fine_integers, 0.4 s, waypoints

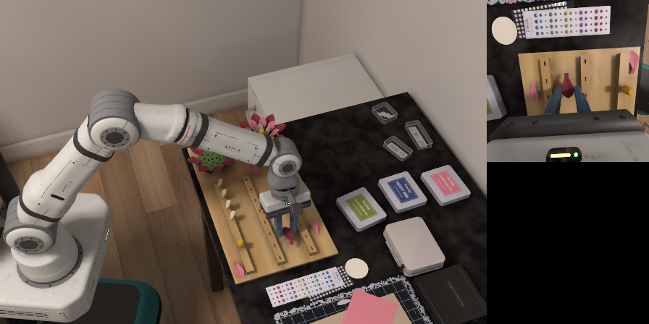R 652 76 45, 8 -17 -98, -90 -43 0, 26. Base. Camera 642 -741 1258, -7 64 -76, 100 9 -2
65209,7608,4484,25581,-16212,2420,2561,0,0,0

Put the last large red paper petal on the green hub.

55847,18636,8250,26830,-17313,-1400,2338,-16,2,-1
